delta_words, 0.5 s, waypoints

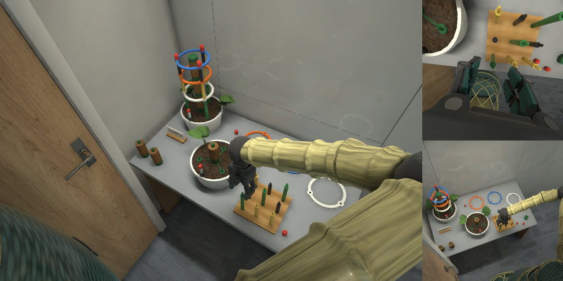R 32 857 472, -1 100 0, 72 0 -69, 58. Base. Camera 1051, -8 77 64, 100 10 0

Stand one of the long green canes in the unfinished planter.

R down 49 tipaway 0 close 25 B500500500
